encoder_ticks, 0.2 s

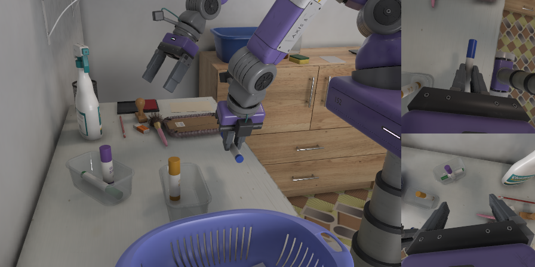R joints 25 41 24 95 136 -16 -3, 619 -190 201, 56 26 -79, 42 -91 0, 94. L joints -22 57 -16 99 41 30 67, 467 -36 88, 0 -44 -90, -100 0 0, 17. Torso joints 325. Camera 701 691 463, -19 -89 -42, -98 21 1
2329,2518,2324,3130,3597,1867,2019,94,1792,2692,1868,3179,2510,2389,2812,17,325

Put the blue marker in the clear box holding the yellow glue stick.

2329,2518,2323,3129,3596,1867,2019,94,1782,2658,1820,3130,2469,2483,2850,0,325
